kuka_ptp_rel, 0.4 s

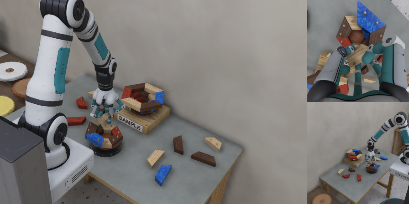R joints -11 18 127 -1 34 -53, 462 79 141, 0 -1 -100, 42 91 -1, 45, tips 0 -26 153, 26 -8 108, 19 27 151, -19 27 150, -25 -9 108. Torso joints 756. Base. Camera -457 -633 1048, 72 38 -58, 52 -85 8

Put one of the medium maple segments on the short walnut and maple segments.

PTP_REL {A1 -4.25, A2 4.76, A3 -4.04, A4 -0.20, A5 -0.97, A6 11.58}
GRIP(30.5)
